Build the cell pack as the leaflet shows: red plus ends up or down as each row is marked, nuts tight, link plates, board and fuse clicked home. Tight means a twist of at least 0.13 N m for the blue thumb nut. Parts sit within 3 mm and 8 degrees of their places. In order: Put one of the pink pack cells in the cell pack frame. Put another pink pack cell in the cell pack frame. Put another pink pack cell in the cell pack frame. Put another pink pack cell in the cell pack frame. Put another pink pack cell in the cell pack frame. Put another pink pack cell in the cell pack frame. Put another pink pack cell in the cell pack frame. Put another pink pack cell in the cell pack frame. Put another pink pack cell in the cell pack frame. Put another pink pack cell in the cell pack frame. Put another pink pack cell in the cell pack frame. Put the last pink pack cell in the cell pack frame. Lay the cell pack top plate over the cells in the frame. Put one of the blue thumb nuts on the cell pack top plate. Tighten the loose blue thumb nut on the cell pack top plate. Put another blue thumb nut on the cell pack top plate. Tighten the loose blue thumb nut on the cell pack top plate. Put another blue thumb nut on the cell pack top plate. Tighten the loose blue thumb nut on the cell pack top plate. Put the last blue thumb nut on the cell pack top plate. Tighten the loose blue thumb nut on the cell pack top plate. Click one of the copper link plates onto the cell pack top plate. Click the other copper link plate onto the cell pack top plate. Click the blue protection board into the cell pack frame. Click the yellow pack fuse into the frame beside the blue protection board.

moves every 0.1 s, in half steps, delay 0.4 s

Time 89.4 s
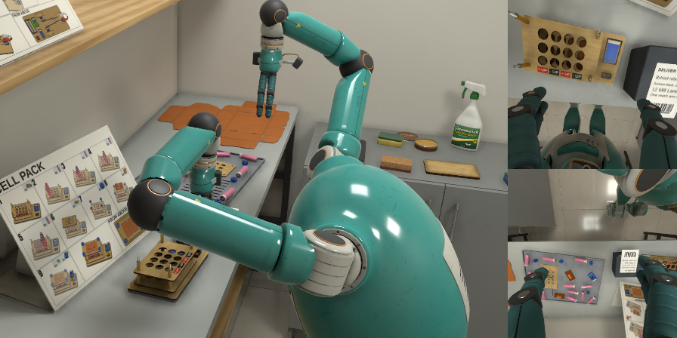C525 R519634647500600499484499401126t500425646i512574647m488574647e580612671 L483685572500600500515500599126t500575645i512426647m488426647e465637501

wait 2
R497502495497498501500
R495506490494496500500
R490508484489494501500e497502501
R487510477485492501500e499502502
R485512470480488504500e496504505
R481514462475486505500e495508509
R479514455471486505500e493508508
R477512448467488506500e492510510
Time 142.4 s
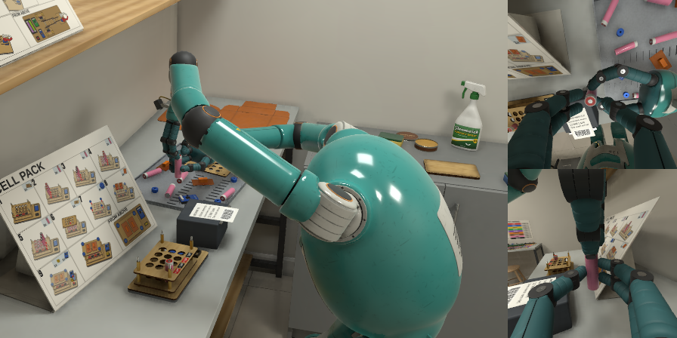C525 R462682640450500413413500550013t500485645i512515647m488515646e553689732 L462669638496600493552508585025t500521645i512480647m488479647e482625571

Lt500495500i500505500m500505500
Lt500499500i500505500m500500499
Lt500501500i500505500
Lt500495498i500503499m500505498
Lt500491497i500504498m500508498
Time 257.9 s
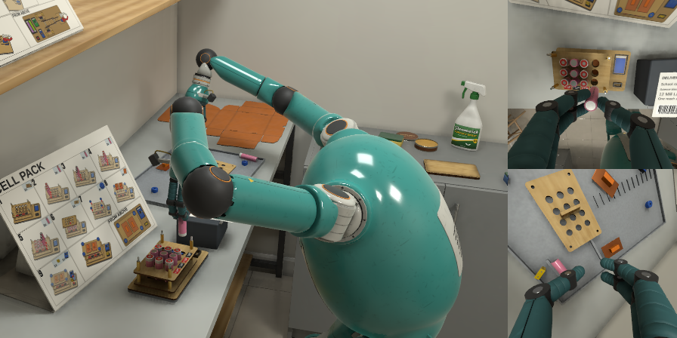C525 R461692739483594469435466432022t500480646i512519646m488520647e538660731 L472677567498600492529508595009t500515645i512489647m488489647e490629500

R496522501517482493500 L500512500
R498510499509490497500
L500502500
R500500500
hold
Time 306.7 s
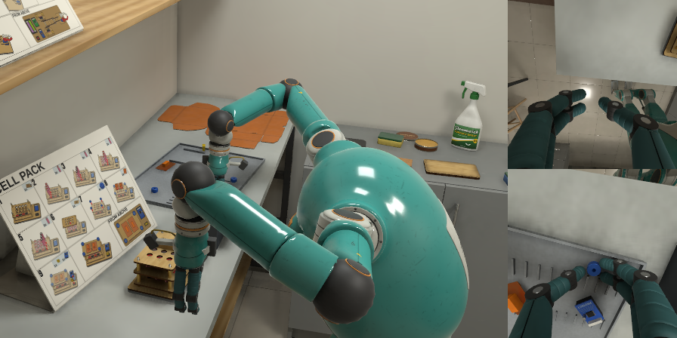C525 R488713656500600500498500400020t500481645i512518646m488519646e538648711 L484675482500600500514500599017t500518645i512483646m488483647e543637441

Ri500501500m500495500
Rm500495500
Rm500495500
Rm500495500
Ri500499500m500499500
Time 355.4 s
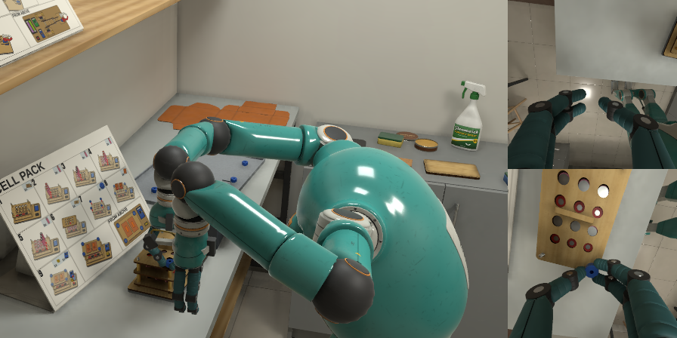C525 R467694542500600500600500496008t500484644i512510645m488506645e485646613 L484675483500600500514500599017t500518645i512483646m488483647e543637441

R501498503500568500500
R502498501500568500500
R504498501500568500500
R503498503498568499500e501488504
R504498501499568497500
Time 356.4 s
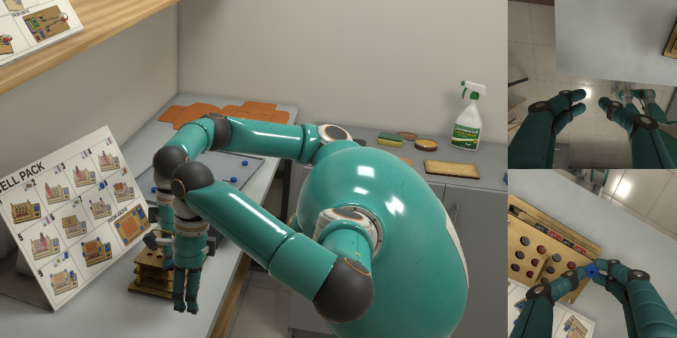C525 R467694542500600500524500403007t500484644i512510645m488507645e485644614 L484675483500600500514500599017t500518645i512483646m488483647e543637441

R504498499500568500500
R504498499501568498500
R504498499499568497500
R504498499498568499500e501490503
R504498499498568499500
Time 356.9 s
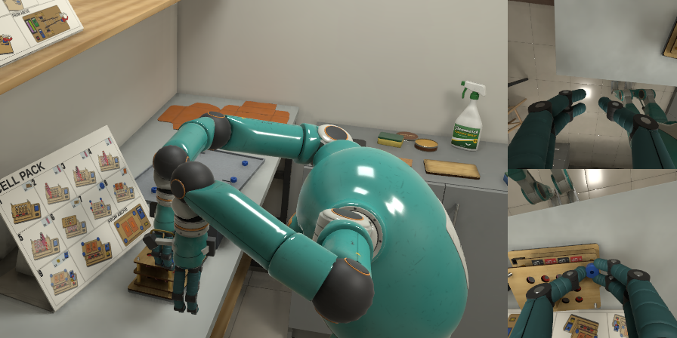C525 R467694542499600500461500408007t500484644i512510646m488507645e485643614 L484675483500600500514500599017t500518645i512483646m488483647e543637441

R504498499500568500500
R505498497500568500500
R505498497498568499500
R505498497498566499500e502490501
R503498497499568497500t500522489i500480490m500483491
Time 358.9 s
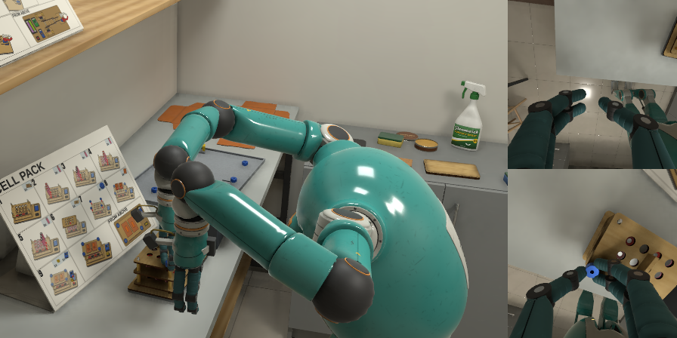C525 R467694542500600500482500598007t500484644i512510646m488507645e487636614 L484675483500600500514500599017t500518645i512483646m488483647e543637441

Rt500506498i500494498m500495498
R501496498500496500500t500499500i500501500m500501500
R501496498500494500500t500498500i500502500m500502500
R501498498500492500500t500498499i500502499m500502499
R500498500500490500500m500501499
R500498500500480500500
R500498500500464500500t500502500
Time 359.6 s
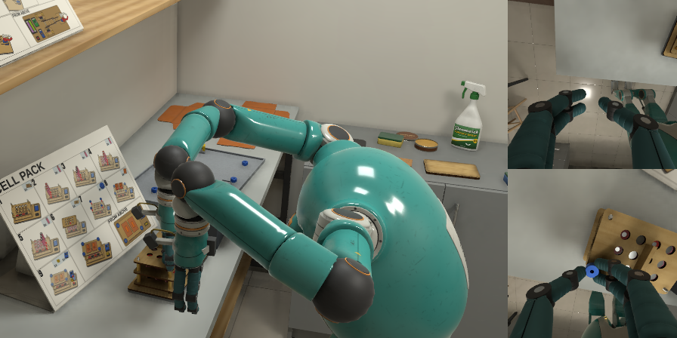C525 R467694542500600500492500600010t500483645i512512646m488508646e488635614 L484675483500600500514500599017t500518645i512483646m488483647e543637441

R500500500500436500500t500503500i500498499e497506501
R500502500500408500500
R498500499502396501500t500502500i500497500e499506497
R498500499502394501500
R500500500502394501500
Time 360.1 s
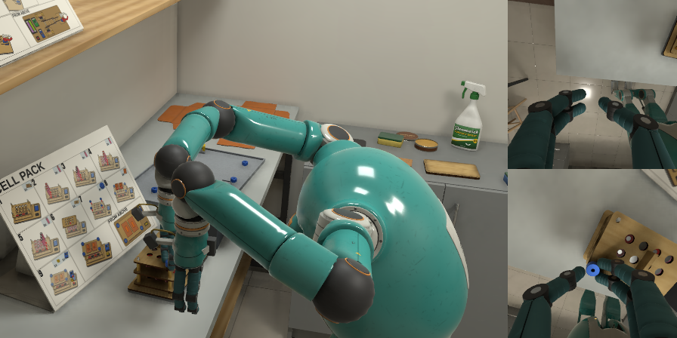C525 R468693542500600500475500597015t500481644i512515646m488511645e487636614 L484675483500600500514500599017t500518645i512483646m488483647e543637441

R501500498500392500500i500497499m500499500
R501502498500392500500t500502500e496510499
R501500498502394501500
R501500496502392501500
R501502496500400500500i500497499
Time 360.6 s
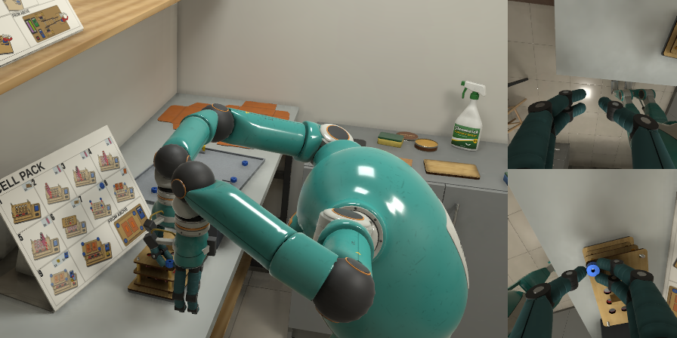C525 R468693542500600500407500538012t500483644i512514646m488511645e486639614 L484675483500600500514500599017t500518645i512483646m488483647e543637441

R501500496500438500500t500502499
R503500497500476500500
Rt500503499
hold
R503500497500502500500i500497499
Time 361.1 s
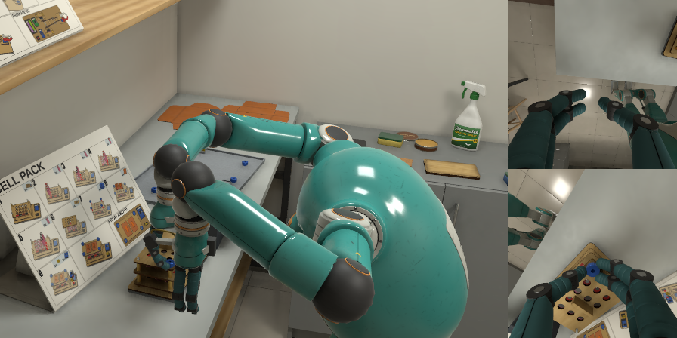C525 R467693542500600500417500444012t500484644i512514646m488511646e486642614 L484675483500600500514500599017t500518645i512483646m488483647e543637441

R503502497500504500500t500512496i500490497m500491497
R501502498500506500500t500521490i500483493m500484493e502492501
R501502498t500523488i500481491m500482491
R501504498500506500500t500524488i500481491m500482492
R501504498500508500500m500483492
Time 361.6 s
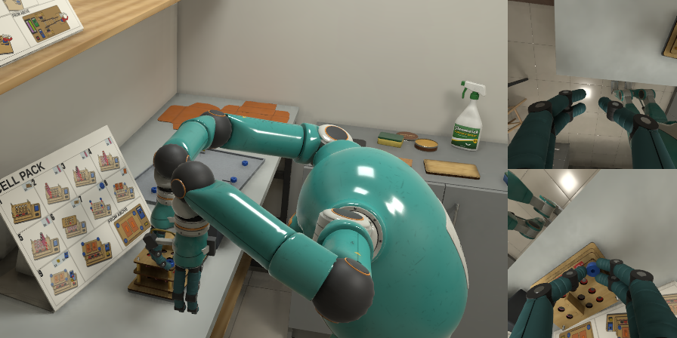C525 R467693542500600500423500436011t500484644i512513646m488511646e486642614 L484675483500600500514500599017t500518645i512483646m488483647e543637441

R501502498500508500500
R501502498501514498500
R501502498499524497500
R501502498498544499500
R501502498500560500500
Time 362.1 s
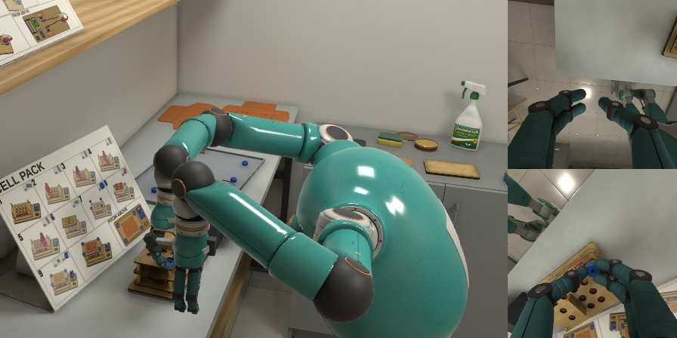C525 R467693543499600500420500440007t500485644i512512645m488508645e486641614 L484675483500600500514500599017t500518645i512483646m488483647e543637441

R501502498500568500500
R501502498500570500500
R501502498498570499500e501490498
R499502497498570499500
R499502497500570500500
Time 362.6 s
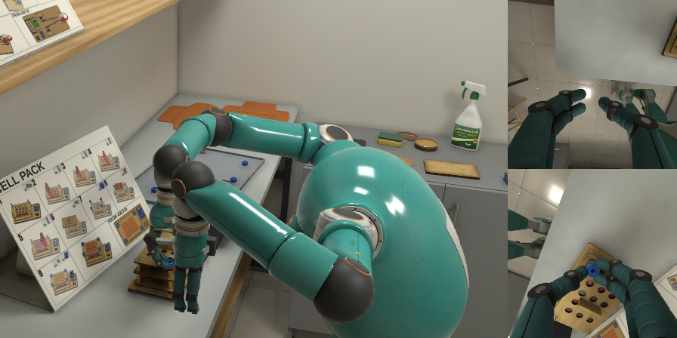C525 R467693543500600500404500472007t500486644i512512645m488508645e486641614 L484675483500600500514500599017t500518645i512483646m488483647e543637441

R498502499500570500500
R498502499500570500500e504490501
R498502499498570499500
R498502499498570499500
R498502499500568500500
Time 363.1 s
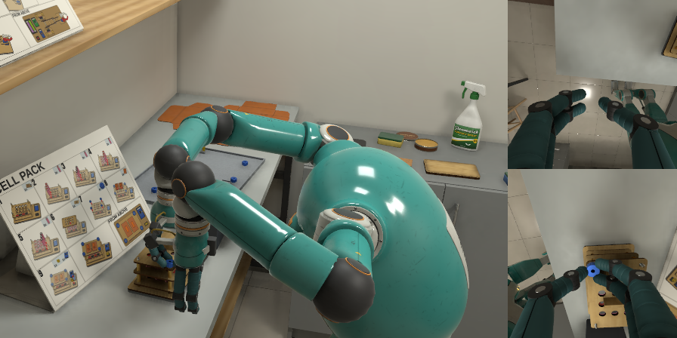C525 R467693542500600500406500535007t500486644i512512645m488508645e486639614 L484675483500600500514500599017t500518645i512483646m488483647e543637441

R497502501500568500500
R497502501500570500500e504488501
R497502501500570500500
R497502501500564500500
R497502501498540499500
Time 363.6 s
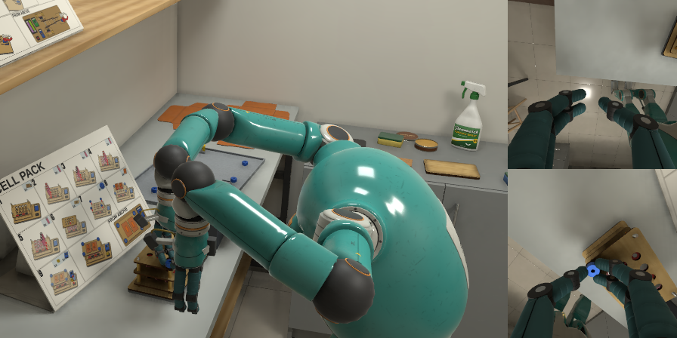C525 R468693542500600500446500584007t500486644i512512645m488508645e487637614 L484675483500600500514500599017t500518645i512483646m488483647e543637441

hold
R497502503500502500500
hold
Rt500518491i500486494m500488495
Rt500506497i500495498m500496498
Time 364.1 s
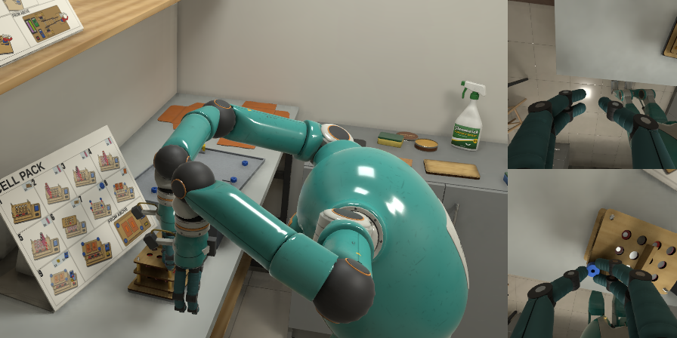C525 R467693542500600500493500600007t500485644i512512645m488508645e487635614 L484675483500600500514500599017t500518645i512483646m488483647e543637441

R497500501500498500500t500499500i500501500m500501500
R497500501500496500500t500498500i500502500m500502500
R497500501500494500500i500502500m500502500
R499500502500494500500
R499500502500490500500i500501500
R497500501500480500500
R497500501502464501500
R500500500502434501500e499506497
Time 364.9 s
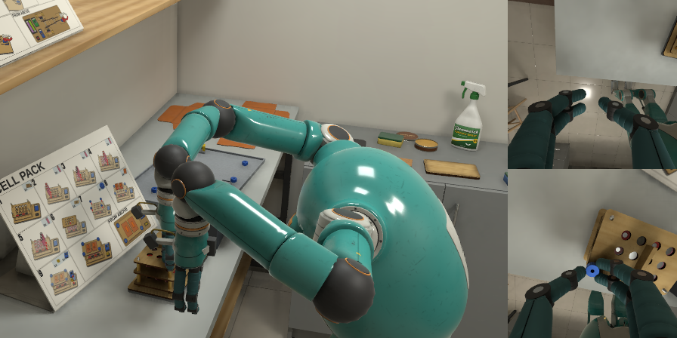C525 R467693542500600500490500600013t500482644i512514646m488510645e487635614 L484675483500600500514500599017t500518645i512483646m488483647e543637441

R500500500500408500500
R500500500500396500500e497510503
R500500500502394501500
R500500500502394501500t500501499
R500500500502394501500e498508499
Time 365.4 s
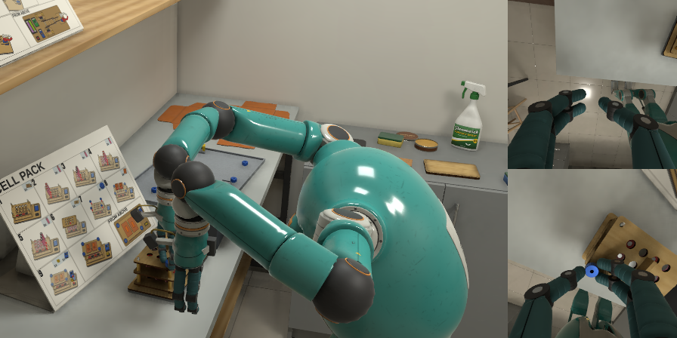C525 R467693542500600500461500592014t500482644i512515646m488511645e487637614 L484675483500600500514500599017t500518645i512483646m488483647e543637441

R500500500500394500500
R501500498500394500500
R501502498502394501500m500500499
R501500498502400501500e500506500
R500500500500436500500
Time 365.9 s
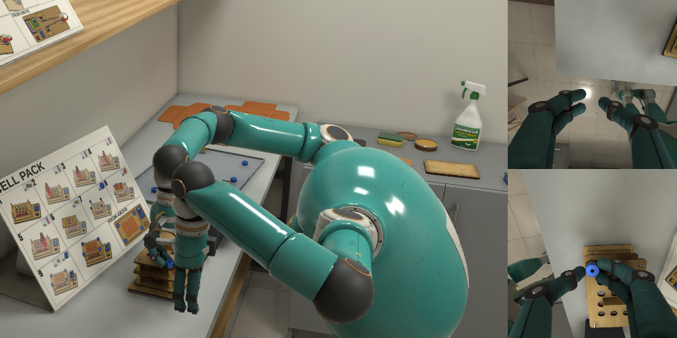C525 R467693542500600500402500518014t500482644i512515646m488511645e486640614 L484675483500600500514500599017t500518645i512483646m488483647e543637441

Rt500500501m500499500
hold
hold
R501500498500502500500t500501502i500498501m500504502
R500502500500504500500t500502501i500497501
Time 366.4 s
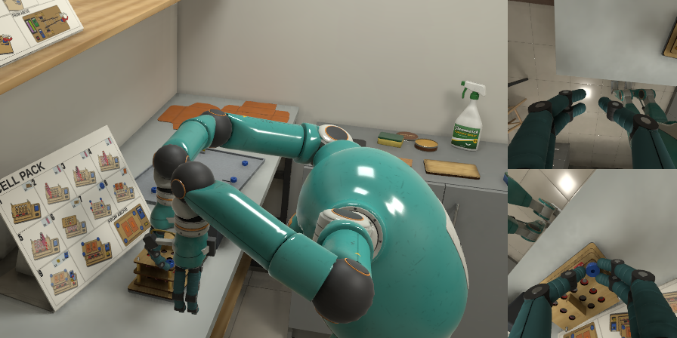C525 R467693542500600500422500437014t500482643i512515646m488511644e486642614 L484675483500600500514500599017t500518645i512483646m488483647e543637441

R500502500500506500500t500503501i500496501
R498502499500506500500t500499500i500495500
R498502499500506500500t500505498i500496498m500497499
R499502502500506500500t500514494i500491495m500490496
R499502502500512500500t500523489i500485493m500483493
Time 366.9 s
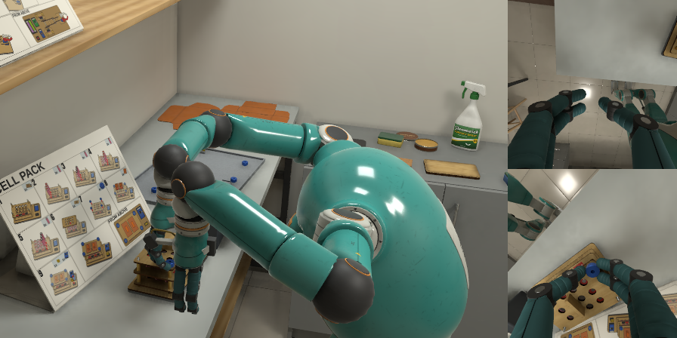C525 R467693542500600500422500437014t500483646i512514647m488514646e486642614 L484675483500600500514500599017t500518645i512483646m488483647e543637441

R498500499500524500500t500524488i500483492m500484493
R498500499500542500500t500524487i500481491m500485493
R498500499500560500500t500525487i500481491m500485493
R498500499500568500500e503488503
R498500499500570500500
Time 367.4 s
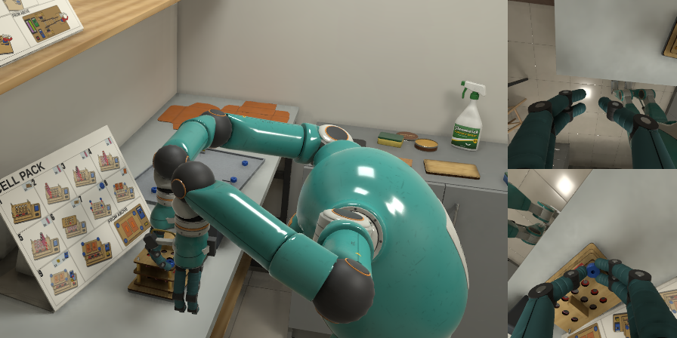C525 R467694542500600500417500445009t500485645i512512646m488510645e486642614 L484675483500600500514500599017t500518645i512483646m488483647e543637441

R497500501500570500500
R497500501500568500500
R497500501500568500500
R497500501498570499500e500490500
R497500501498570499500
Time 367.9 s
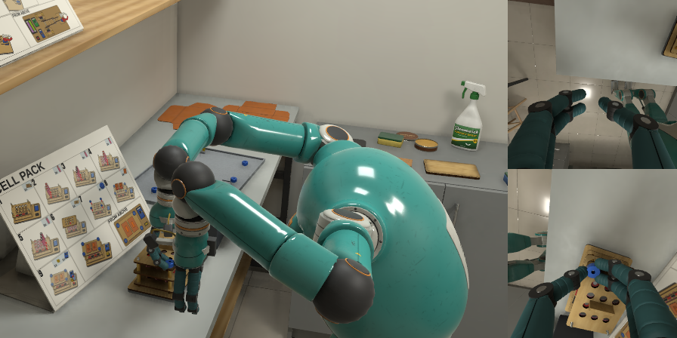C525 R467694542500600500400500498008t500486644i512511646m488510645e486640614 L484675483500600500514500599017t500518645i512483646m488483647e543637441

R497500501500570500500
R497500501500568500500
R497500501500568500500
R497500503500570500500e504488501
R497500503500570500500
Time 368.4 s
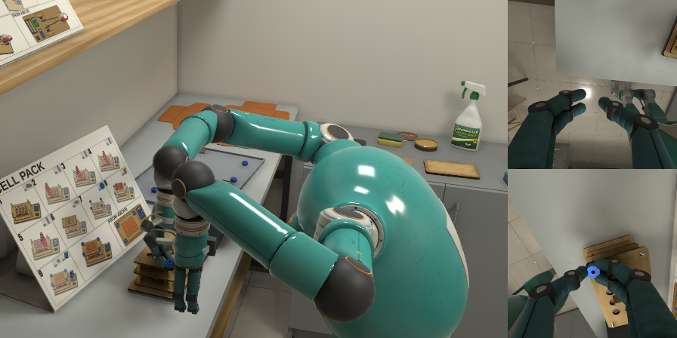C525 R467694542501600500419501558008t500486644i512511646m488510645e486639614 L484675483500600500514500599017t500518645i512483646m488483647e543636441

R497500503500570500500
R497500503500564500500
R499500504500540500500
R499500504500516500500
hold
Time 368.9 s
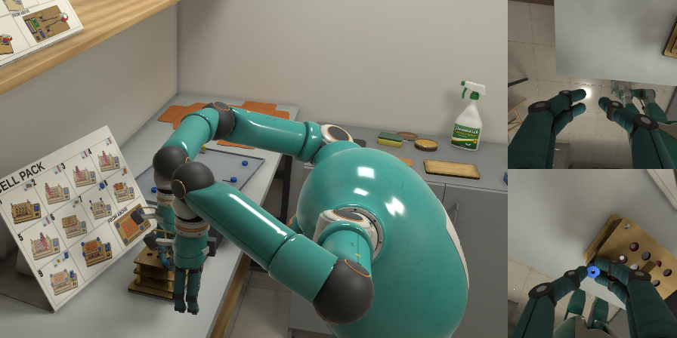C525 R467694542500600500469500595008t500486644i512511646m488510645e487637614 L484675482500600500514500599017t500518645i512483646m488483647e543637441

hold
R500500500
hold
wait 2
R499498504500498500500t500521490i500483493m500487495
Rt500509496i500493497m500495498
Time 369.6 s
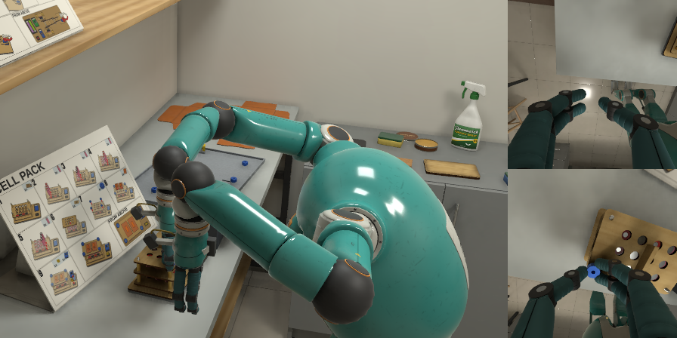C525 R467694542500600500494500600008t500486644i512511646m488510645e487636614 L484675483500600500514500599017t500518645i512483646m488483647e543637441

R499496504500496500500t500499500i500501500m500501500
R499496504500494500500t500498500i500502500m500502500
R499498502500494500500t500498500i500503500m500503500
R499498502500492500500
R500500500500480500500
R500500500500464500500t500501499
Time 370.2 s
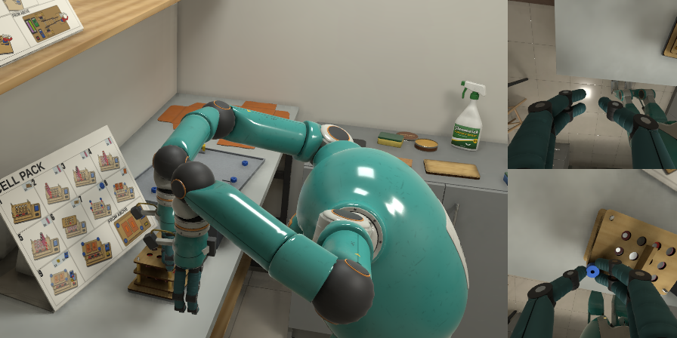C525 R467693542500600500491500600012t500483645i512512646m488511645e487636614 L484675483500600500514500599017t500518645i512483646m488483647e543637441

R500500500500434500500t500502499
R500500500500408500500t500502499
R500500500502396501500t500502499e498510499
R500500500501394503500
R500500500502394501500
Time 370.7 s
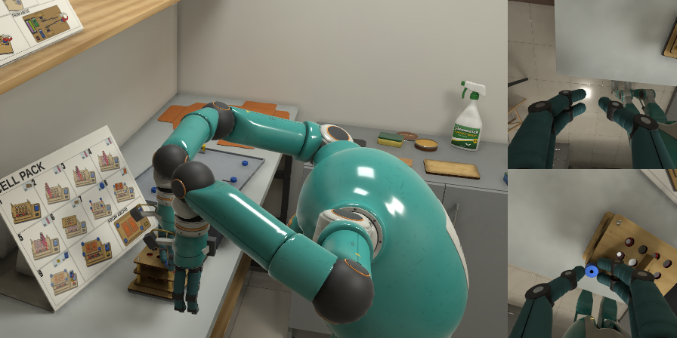C525 R467693542500600500469500595016t500481645i512515646m488513645e487637614 L484675483500600500514500599017t500518645i512483646m488483647e543637441

R499500502502394501500t500502499e498508499
R500500500500392500500
R498500499500392500500
R498502499502394501500e499508497
R500500500502402501500
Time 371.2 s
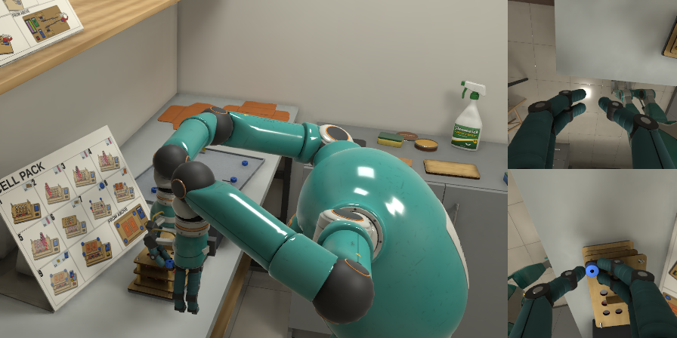C525 R467693542500600501404500528015t500482644i512515646m488514645e486640614 L484675483500600500514500599017t500518645i512483646m488483647e543637441

R500498500500438500500
R500500500500476500500t500501500
hold
hold
R498500499500504500500t500497501i500497500m500499501
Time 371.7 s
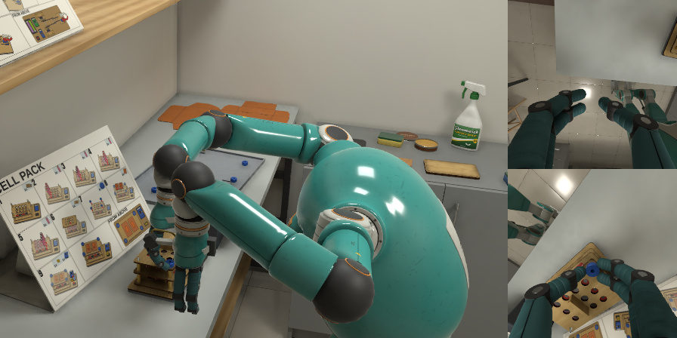C525 R467693542500600500420500439015t500482644i512515646m488514645e486642614 L484675483500600500514500599017t500518645i512483646m488483647e543637441

R498502499i500496500m500498501
R500502500500506500500t500497501
R500502500500506500500i500499501m500496501
R499502502500506500500i500501500m500496500
R499502502500506500500m500495500
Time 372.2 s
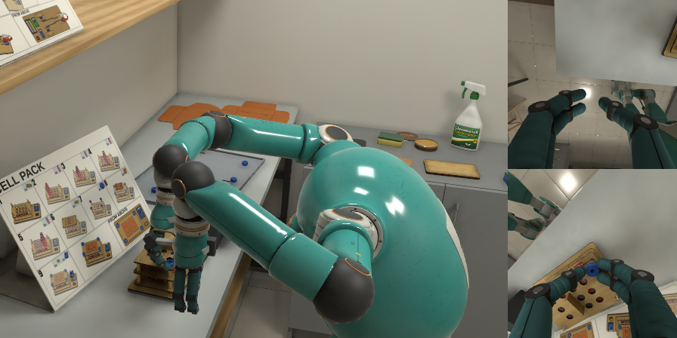C525 R467693542500600500423500437015t500481645i512514646m488513646e486643614 L484675483500600500514500599017t500518645i512483646m488483647e543637441

R500500500500512500500t500504499i500496499m500497499
R502500501500524500500t500514495i500488495m500490495
R502500501498542499500t500523490i500481492m500483491e501490504
R500500500498558499500t500523489i500480491m500482491
R500498500500566500500
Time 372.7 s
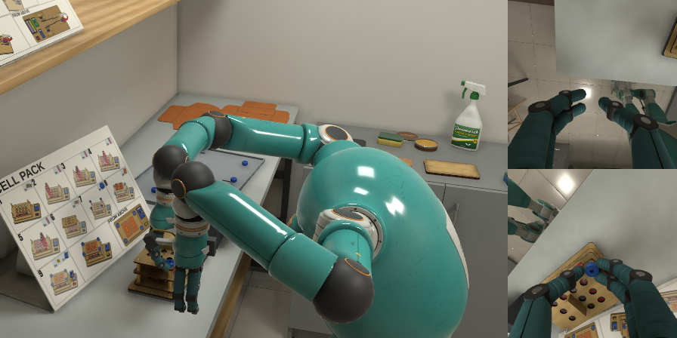C525 R467694542500600500419500441015t500480645i512513647m488510647e485643614 L484675483500600500514500599017t500518645i512483646m488483647e543637441

R501498498500568500500t500523489i500480491m500483492
R501500498498568499500t500523488
R501500498498568499500i500480490
R501500498500568500500e503490499
R501500498500568500500
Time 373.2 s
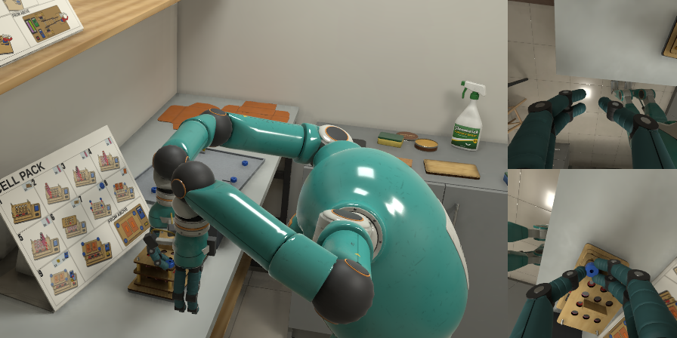C525 R467694543500600500401500485008t500484644i512510646m488506645e486641614 L484675483500600500514500599017t500518645i512483646m488483647e543637441

R499498497498568499500
R498498499498568499500
R498500499498568499500e502492501
R498500499500568500500
R498500499500568500500
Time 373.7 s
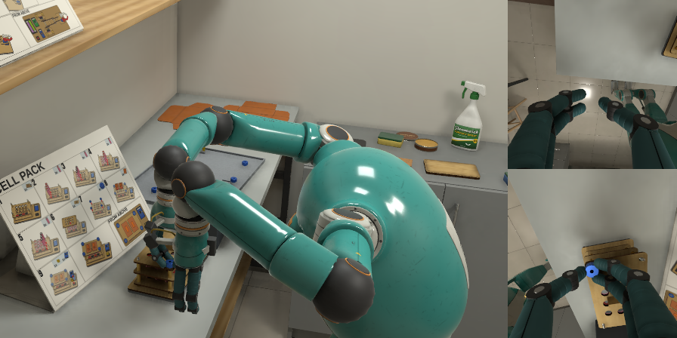C525 R467694543500600500412500547007t500484644i512510646m488506645e486640614 L484675483500600500514500599017t500518645i512483646m488483647e543637441

R496500499498568499500
R496500499498568499500e504488501
R496500499500564500500
R496500499500540500500
hold
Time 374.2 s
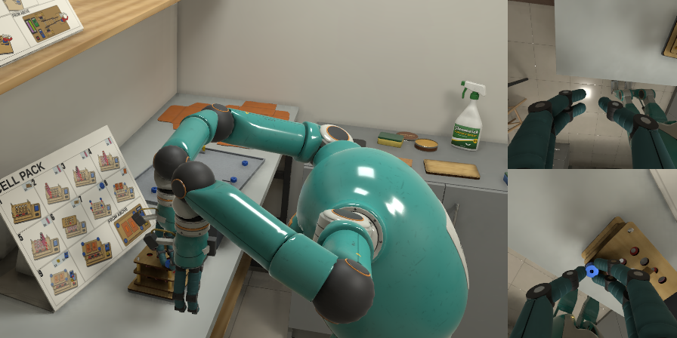C525 R467694542500600500457500590007t500484644i512510646m488506645e487638614 L484675483500600500514500599017t500518645i512483646m488483647e543637441

hold
R500500500500500500500
hold
hold
hold
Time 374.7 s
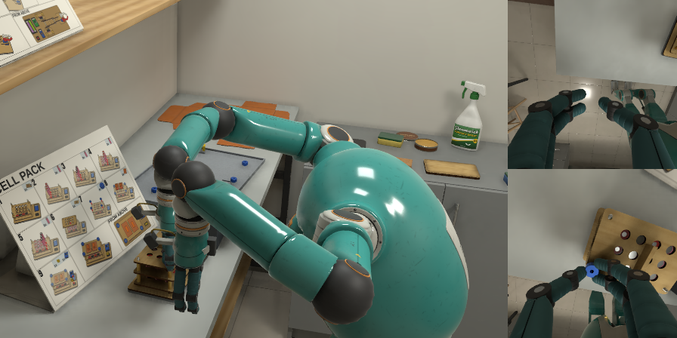C525 R468694542500600500493500600007t500484644i512510646m488506645e487636614 L484675483500600500514500599017t500518645i512483646m488483647e543638441

R498498499t500520490i500482492m500486493
R496498501500498500500t500509497i500492497m500494498
R496496501499496502500t500499500i500501500m500501500
R496496501499496502500t500498500i500502500m500502500
R496498501498494499500t500497500i500503500m500503500
R496498499500490500500t500497499i500503499m500503499
R498498499500480500500t500495500i500507500m500511500
R498500499500464500500t500496501m500513500
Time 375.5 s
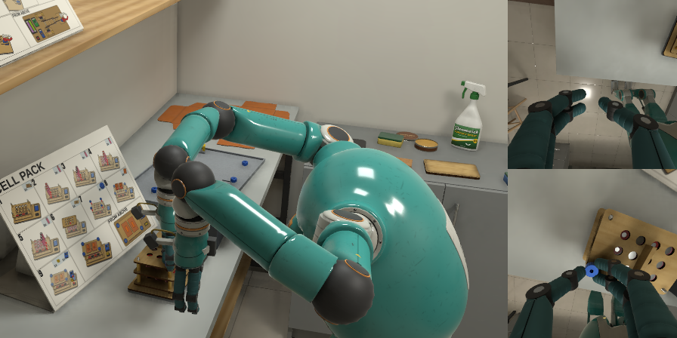C525 R467693542500600500491500600011t500482645i512512646m488508646e487636614 L484675483500600500514500599017t500518645i512483646m488483647e543638441

R497500501500434500500t500499501m500512500
R500500500502406501500t500502501m500504501
R502500501502394501500i500501500e498508499
R500500500500392500500t500501500i500501500
R500500500500390500500m500498500
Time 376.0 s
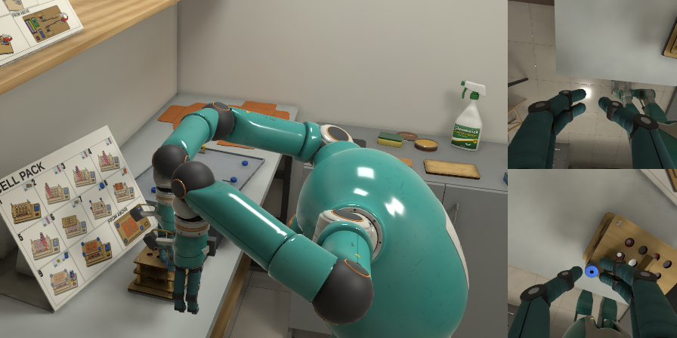C525 R467693542500600500469500595025t500477645i512518646m488519646e487637614 L484675483500600500514500599017t500518645i512483646m488483647e543638441

R500502500502390501500e498510499
R500500500502392501500
R500500500502392501500
R500500500500390500500e497510501
R500500500500390500500
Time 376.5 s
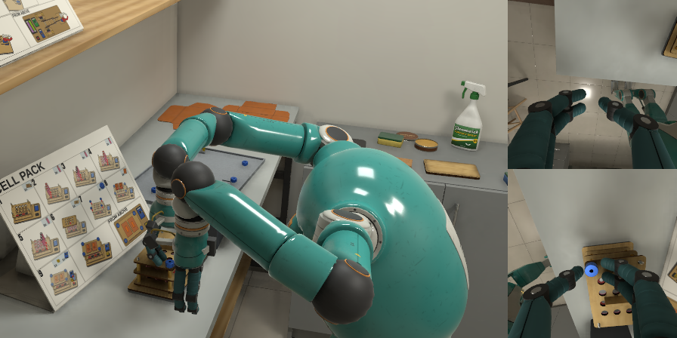C525 R467693542500600500403500526025t500479645i512520646m488521647e486641614 L484675483500600500514500599017t500518645i512483646m488483647e543637441

R500500500500392500500
R500500500502392501500e500504500
R500500500501392503500
R500500500501390503500
R500500500502390501500
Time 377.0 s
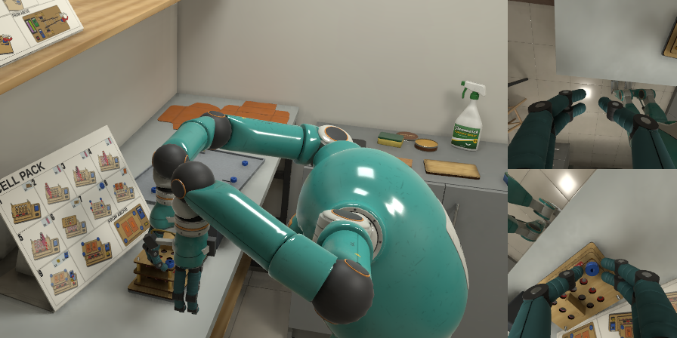C525 R467693542500600500428500431025t500478645i512520646m488520647e485643614 L484675483500600500514500599017t500518645i512483646m488483647e543637441

R500500500502390501500e500500500
R500500500502392501500
R500500500502392501500
R500500500502392501500
R500500500502390501500
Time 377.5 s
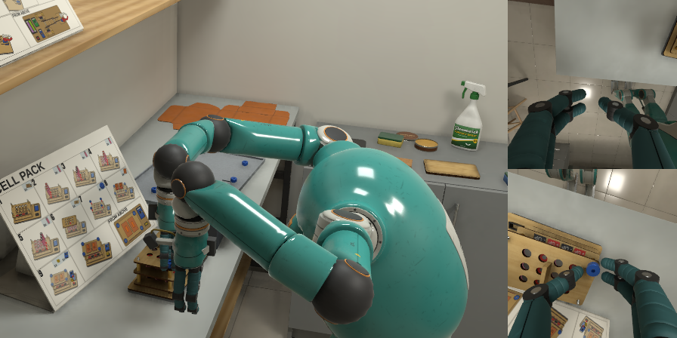C525 R467693542500600500521500402025t500478645i512520646m488520647e485645614 L484675483500600500514500599017t500518645i512483646m488483647e543637441

R500500500502390501500e500502500
R500500500500398500500
R500500500500436500500
hold
hold
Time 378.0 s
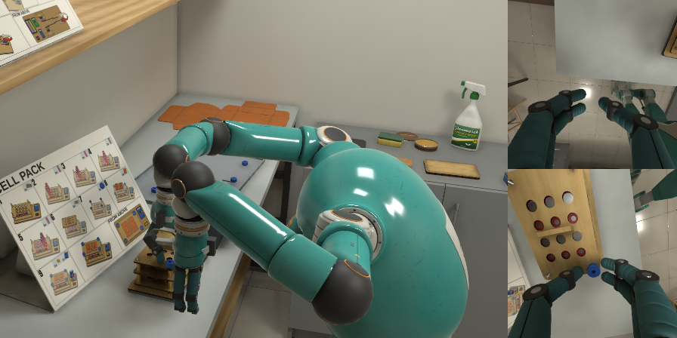C525 R467693542500600500595500467025t500478645i512520646m488520647e485647614 L484675483500600500514500599017t500518645i512483646m488483647e543638441

R501500498500500500500
hold
Rt500504500i500496500m500495500
R500500500500502500500i500495500
R500500500500504500500t500504500m500495500
R501502498500506500500t500504500i500495500m500494500
R501502498500506500500t500504500i500495500m500495500
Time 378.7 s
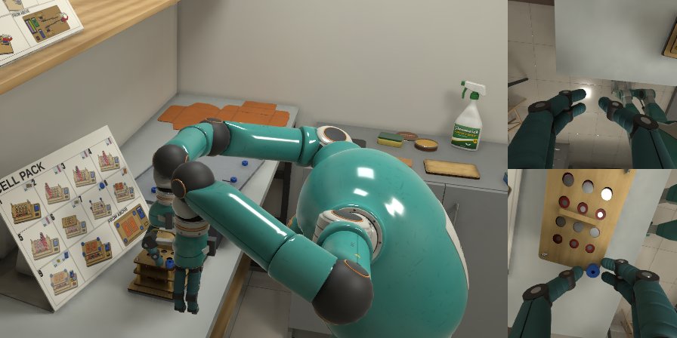C525 R467693542500600500600500505025t500478645i512520646m488520647e485647614 L484675483500600500514500599017t500518645i512483646m488483647e543638441

R501502498500506500500t500499500i500495500m500494500
R500502500500506500500t500499500i500495500m500497500
R500500500500512500500t500506498i500497499m500495498
R500502500500524500500t500518493i500490496m500489495
R500502500500542500500t500527487i500483492m500482491
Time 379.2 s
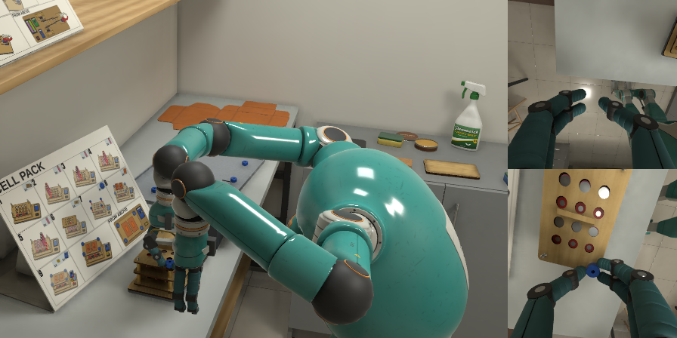C525 R467694542500600500600500502013t500483645i512514647m488513647e485647613 L484675483500600500514500599017t500518645i512483646m488483647e543638441

R500500500500558500500t500527485i500481490m500481490e502490501
R500500500498566499500t500527486m500481491
R502500501498566499500t500526486i500481491
R502500501498566499500
R503500499500568500500
